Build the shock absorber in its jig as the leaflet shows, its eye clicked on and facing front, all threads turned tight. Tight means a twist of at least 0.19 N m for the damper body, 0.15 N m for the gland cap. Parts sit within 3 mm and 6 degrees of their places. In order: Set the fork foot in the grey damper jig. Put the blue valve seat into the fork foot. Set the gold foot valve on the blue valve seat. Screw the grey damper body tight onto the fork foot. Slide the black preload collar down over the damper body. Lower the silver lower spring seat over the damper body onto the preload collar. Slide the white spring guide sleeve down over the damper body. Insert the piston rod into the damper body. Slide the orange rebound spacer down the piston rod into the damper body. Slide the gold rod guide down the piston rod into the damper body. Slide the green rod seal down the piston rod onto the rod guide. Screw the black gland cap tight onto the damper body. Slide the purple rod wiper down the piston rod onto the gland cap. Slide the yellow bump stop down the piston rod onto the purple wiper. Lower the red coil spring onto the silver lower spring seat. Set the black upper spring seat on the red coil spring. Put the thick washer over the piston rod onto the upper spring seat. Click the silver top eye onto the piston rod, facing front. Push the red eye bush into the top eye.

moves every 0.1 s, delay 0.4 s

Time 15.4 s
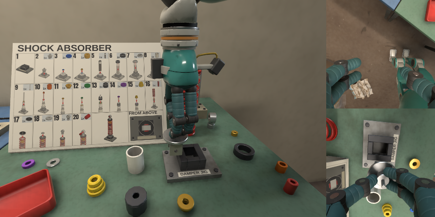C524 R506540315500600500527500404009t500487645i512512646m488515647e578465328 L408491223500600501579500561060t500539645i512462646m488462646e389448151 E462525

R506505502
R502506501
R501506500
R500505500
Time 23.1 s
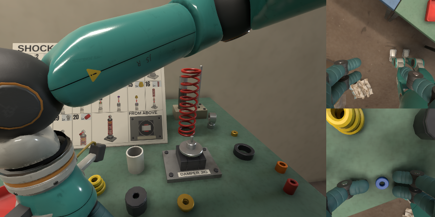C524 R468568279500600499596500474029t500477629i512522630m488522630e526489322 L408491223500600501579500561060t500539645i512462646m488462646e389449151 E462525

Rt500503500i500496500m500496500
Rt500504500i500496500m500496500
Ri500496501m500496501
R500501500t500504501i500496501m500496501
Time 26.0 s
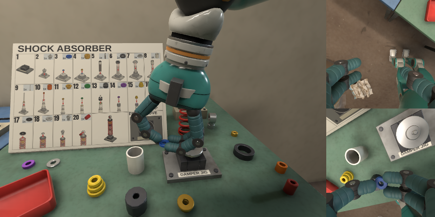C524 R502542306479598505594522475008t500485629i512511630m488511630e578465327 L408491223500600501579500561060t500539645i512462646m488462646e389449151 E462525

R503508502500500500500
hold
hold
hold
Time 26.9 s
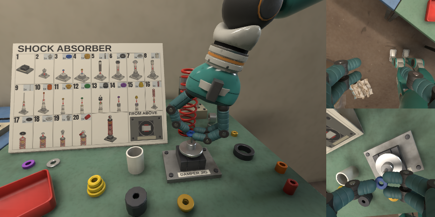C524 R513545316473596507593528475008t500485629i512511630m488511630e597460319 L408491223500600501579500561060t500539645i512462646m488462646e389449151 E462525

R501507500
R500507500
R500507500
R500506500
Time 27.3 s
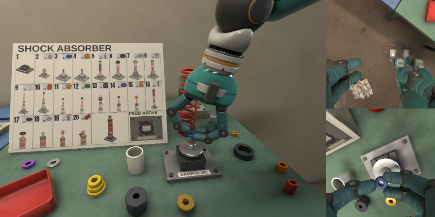C524 R514547317478597508594523475008t500485629i512511630m488511630e596461320 L408491223500600501579500561060t500539645i512462646m488462646e389449151 E462525

R500506500
hold
hold
hold
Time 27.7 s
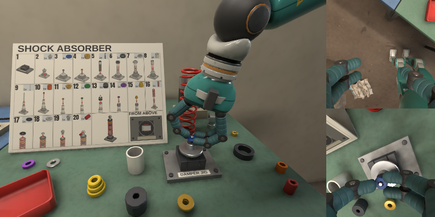C524 R515550317478597508594523475008t500485629i512511630m488511630e595463321 L408491223500600501579500561060t500539645i512462646m488462646e389449151 E462525

R500499500t500501500i500499500m500499500
R500498499t500500499i500500501m500499500
R500497500t500498500i500502500m500502500
R500496500t500497500i500503500m500503500
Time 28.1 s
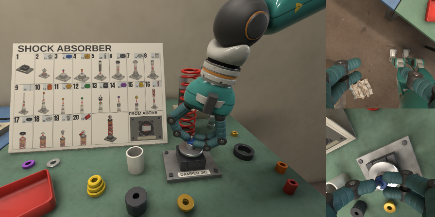C524 R515551318478597508594523475008t500485629i512511630m488510630e595464321 L408491223500600501579500561060t500539645i512462646m488462646e389449151 E462525

R500495500t500496500i500505500m500505500
R500494500t500492500i500509500m500509500
R500493500i500510500m500510500
R500493500
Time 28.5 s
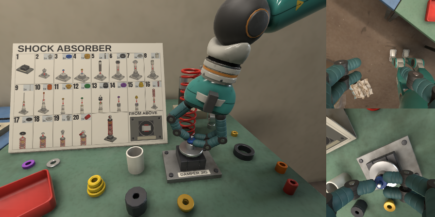C524 R515551318478597508594523475010t500484629i512512630m488511630e595464321 L408491223500600501579500561060t500539645i512462646m488462646e389449151 E462525

R500495501
Rm500502501
hold
hold
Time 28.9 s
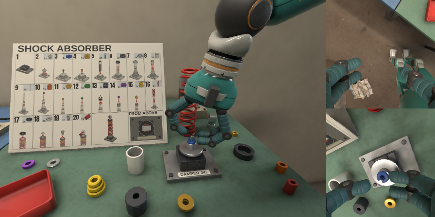C524 R515548317478597508594523475026t500477629i512521630m488520630e595462320 L408491223500600501579500561060t500539645i512462646m488462646e389449151 E462525

Rt500499501i500500501
Rt500494507i500506506m500506506
Rt500481515i500521515m500521515
Rt500465517i500539516m500539516
Rt500461510i500542509m500543509
hold
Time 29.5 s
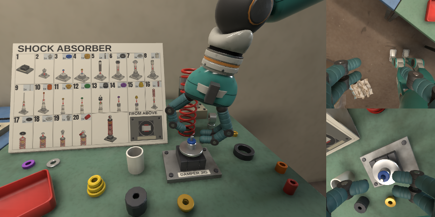C524 R515547318478597508594523475032t500475630i512524631m488523631e596462320 L408491223500600501579500561060t500539645i512462646m488462646e389449151 E462525

Rt500482498i500514498
Ri500505499m500504499
hold
R500499500t500504500i500495500m500496500
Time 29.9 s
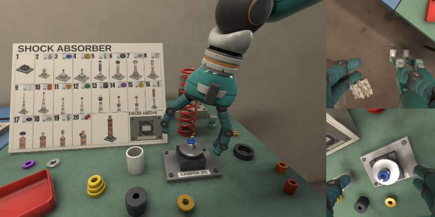C524 R515547318478597508594523475112t500437648i512565648m488566648e596462320 L408491223500600501579500561060t500539645i512462646m488462646e389449151 E462525

R500494500t500512500i500487500m500488500
R502488502t500512500i500488500
R508479507499497499500t500510499i500489499m500490499
R516472513499495497500t500507500i500489500m500489500
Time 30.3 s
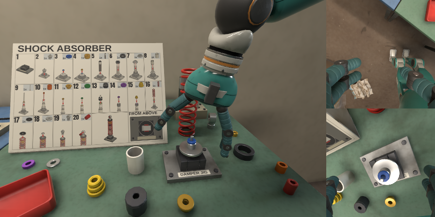C524 R515547318478597508594523475126t500425646i512574646m488574647e596462320 L408491223500600501579500561060t500539645i512462646m488462646e389449151 E462525

R525470521499492496500t500505500i500488500m500489500
R532472526499490495500t500505500i500487500m500488500
R534472528499489495500t500506500i500488500m500489500
R535473528499488495500t500508500i500488500m500488500
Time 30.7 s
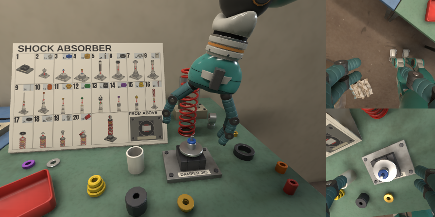C524 R517540320479598507595522478103t500439646i512558646m488560647e598458318 L408491223500600501579500561060t500539645i512462646m488462646e389449151 E462525

R535475528499488495500t500508500i500488500m500488500
R535482527499488494500t500509500i500488500m500488500
R531505524499488494500t500509500i500488500m500488500
R526529520500489495500t500509500i500495500m500489500
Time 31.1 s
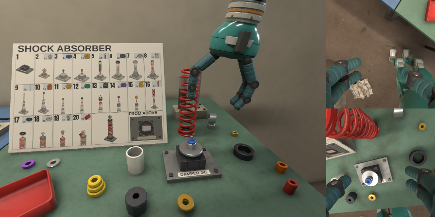C524 R531527330485599503599515492082t500446646i512544646m488546647e607450310 L408491223500600501579500561060t500539645i512462646m488462646e389449151 E462525

R523542518501489495500t500509500i500495500m500495500
R521544516501489495500t500512500m500496500
R518542513500490495500t500512500
R513537509500493497500t500502499i500497499m500496499e491510510
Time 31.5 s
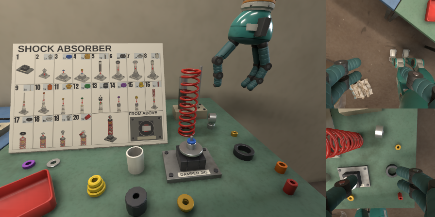C524 R545525341492600499599508510058t500456646i512530647m488532647e611447305 L408491223500600501579500561060t500539645i512462646m488462646e389449151 E462525

R507527504501496498500t500504498i500495499m500495499
R501516501t500503499i500499500m500499500
R500508500t500507499i500498500m500498500
Rt500506500i500498500m500498500
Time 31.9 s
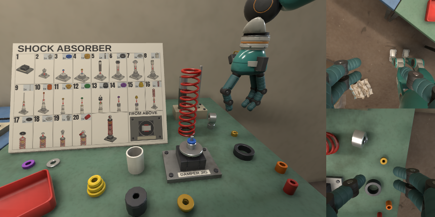C524 R554544348499600499597501525041t500469646i512527647m488527647e609452309 L408491223500600501579500561060t500539645i512462646m488462646e389449151 E462525

Rt500500501i500502501m500502501
Rm500503500
R500501500t500502500i500498500m500498500
R500504500i500497499
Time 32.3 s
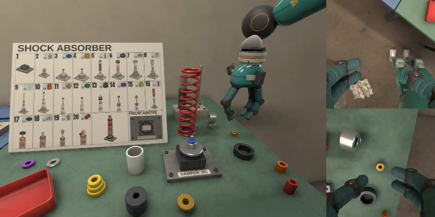C524 R555550349500600500596500527034t500473645i512524646m488524646e607454311 L408490223500600501579500561060t500539645i512462646m488462646e389448151 E462525

R500508499t500503500i500497500m500497500
R499515499t500502500i500498500
R498521499t500505499i500496499m500497499
R498524499500500501500t500501500i500499500m500499500
R498523499i500501500
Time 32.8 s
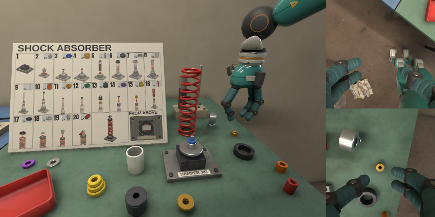C524 R555550349500600500596500527031t500475645i512523646m488523646e607454312 L408491223500600501579500561060t500539645i512462646m488462646e389449151 E462525

R499517499t500498501m500501501
R499511499m500501500
hold
hold
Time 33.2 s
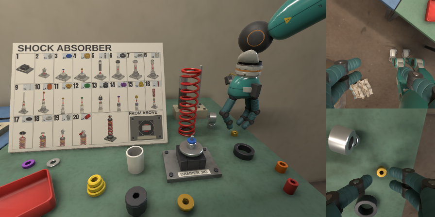C524 R554559348500600500596500527025t500479645i512520646m488521646e605458314 L408491223500600501579500561060t500539645i512462646m488462646e389449151 E462525

R500501500
Rt500499500
Rt500504500i500497500m500496500
Ri500496500
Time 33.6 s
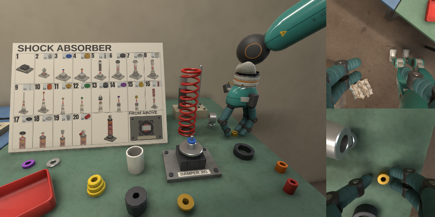C524 R553564348499600500596501527027t500478645i512522646m488522646e603461315 L408491223500600501579500561060t500539645i512462646m488462646e389449151 E462525

Rt500504500i500496500m500496500
Rt500505500i500496500m500495500
Rt500505500i500496500
Rt500505500i500496500m500496500
Rt500505500i500496500m500495500
Rt500505500i500496500
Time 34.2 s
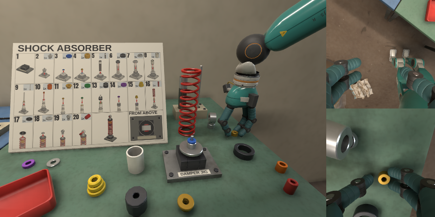C524 R553564348499600500596501527021t500481645i512519646m488518646e603461315 L408491223500600501579500561060t500539645i512462646m488462646e389449152 E462525

Rt500501500i500495500m500495500
Rt500504498i500498499m500498499
Rt500509496i500495497m500495497
Rt500514494i500492496m500492496
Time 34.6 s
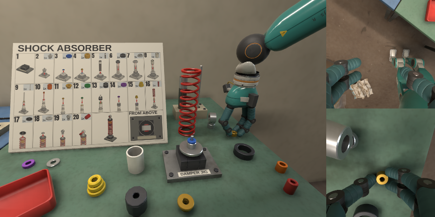C524 R553564348499600500596501527012t500485646i512515647m488514647e603461315 L408491223500600501579500561060t500539645i512462646m488462646e389449152 E462525

Rm500491496
hold
hold
R500494500
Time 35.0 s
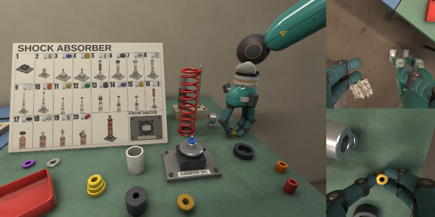C524 R553564348499600500596501527010t500486645i512513646m488513646e603461315 L408491223500600500579500561060t500539645i512462646m488462646e389449151 E462525

R498486499
R493474496
R487465490
R481459484
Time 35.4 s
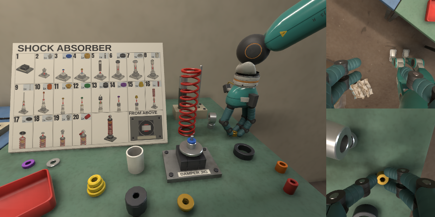C524 R554564348500600500596501527009t500487645i512513646m488512646e603461315 L408491223500600501579500561060t500539645i512462646m488462646e389449151 E462525

R476458481
R474458479
R473460477
R468469474500501500500
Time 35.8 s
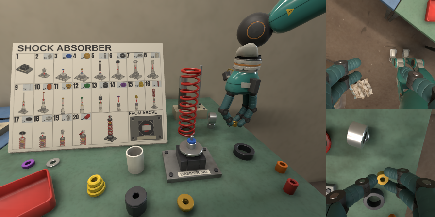C524 R550551345499600500596500527009t500487645i512513646m488512646e605456313 L408490223500600501579500561060t500539645i512462646m488462646e389448151 E462525

R463482469e480499514
R461497467
R461508467
R465516470
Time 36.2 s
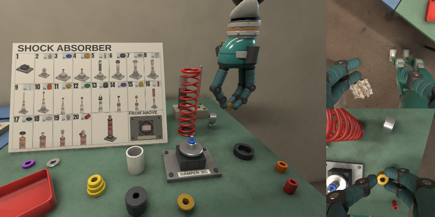C524 R538533335500600500596500527009t500487645i512513646m488512646e606452312 L408491223500600501579500561060t500539645i512462646m488462646e389449151 E462525

R471519475
R482518484
R492515492
R498508498
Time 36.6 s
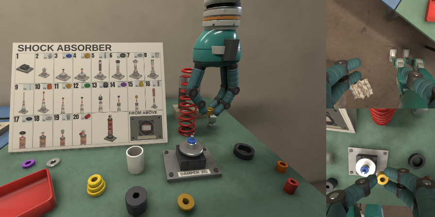C524 R522533321500600500596500526009t500487645i512513646m488512646e595453319 L408490223500600500579500561060t500539645i512462646m488462646e389448152 E462525

hold
R500500500
hold
hold
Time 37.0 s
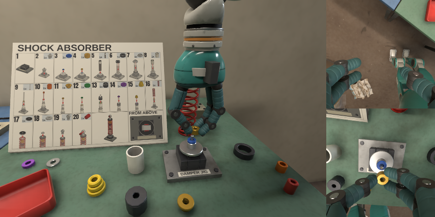C524 R515540315500600500597500526009t500487645i512513646m488512646e585460325 L408490223500600501579500561060t500539645i512462646m488462646e389448151 E462525

R499502503501499499500
R498504505502500498500
R498505505501500498500
R498506504501500499500
R499507502
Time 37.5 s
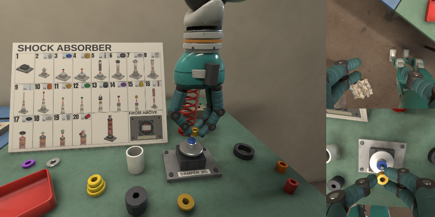C524 R515540315500600500597500526009t500487645i512513646m488512646e585460325 L408490223500600501579500561060t500539645i512462646m488462646e389448151 E462525

R500507500
R501507499
R500506500
R500503500
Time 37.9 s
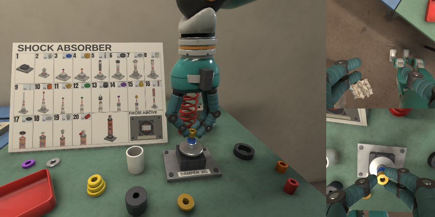C524 R514543317502600502596497526009t500487645i512513646m488512646e583461326 L408490223500600501579500561060t500539645i512462646m488462646e389448151 E462525

R500501500
hold
hold
R500499500t500506498i500496499m500495499
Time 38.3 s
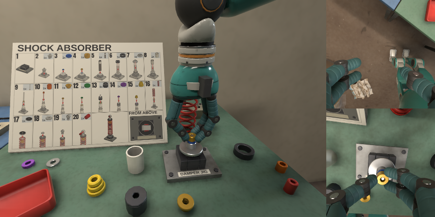C524 R514546317502600502596497526009t500487645i512513646m488512646e582463326 L408490223500600501579500561060t500539645i512462646m488462646e389448151 E462525

R500498500t500501500i500499500m500499500
R500497500t500498500i500501500m500501500
R500496500t500497500i500503500m500503500
R500494500t500497499i500504499m500504499
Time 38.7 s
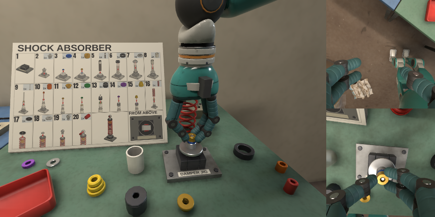C524 R514546317502600502596497526009t500487645i512513646m488512646e582463326 L408490223500600501579500561060t500539645i512462646m488462646e389448151 E462525

R500491500t500492500i500509500m500509500
R500479501t500484500i500516500m500516500
R499465504500499499500t500485501
R500457510500494499500t500490500m500510500e506476494
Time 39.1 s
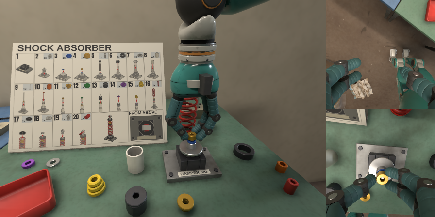C524 R514544317502600502596497526014t500484645i512516646m488515647e583463326 L408490223500600501579500561060t500539645i512462646m488462646e389448151 E462525

R500454516499489500500e508477493
R500453520499486500500t500498500
R501455521499485500500
R500453524499485500500
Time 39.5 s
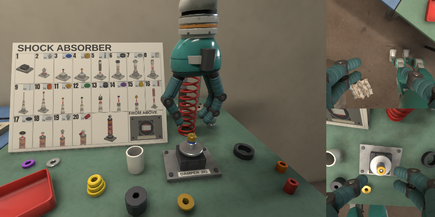C524 R514533318503600503596496528043t500470646i512530646m488529646e584458325 L408490223500600501579500561060t500539645i512462646m488462646e389449151 E462525

R501457526499485500500
R501469534500485500500
R502481544500485500500
R502492549499484500500
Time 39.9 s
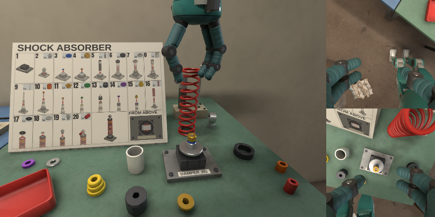C524 R514515325502600502589498545048t500467646i512532646m488532646e587450322 L408490223500600501579500561060t500539645i512462646m488462646e389448151 E462525

R503499551500484499500
R503501551500485499500e483503507
R502503551500485500500
R502511549500484500500
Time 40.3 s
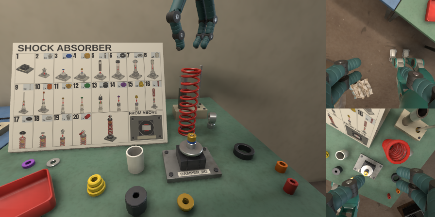C524 R515500340501600501577499564048t500467646i512532646m488532646e586448322 L408490223500600501579500561060t500539645i512462646m488462646e389448152 E462525

R503521545500485499500
R502527538501487500500
R501529528501490500500
R501523515
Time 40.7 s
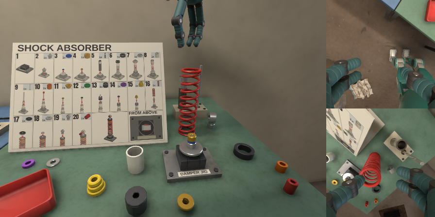C524 R516501365500600499557500582048t500467646i512532646m488532646e579450325 L408490223500600501579500561060t500539645i512462646m488462646e389448152 E462525

R500516505501498500500
R500508501
R500503500
hold
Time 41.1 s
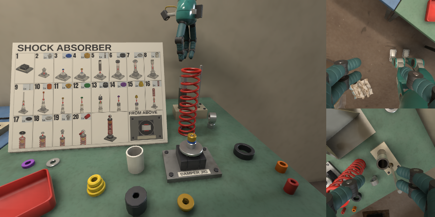C524 R516511379500600499543501590048t500467646i512532646m488532646e570456328 L408490223500600501579500561060t500539645i512462646m488462646e389448151 E462525

hold
R500503500t500505500i500496500m500495500
R500508500
R500515499t500501500i500499500m500499500
R500521499t500504499i500497500m500497500
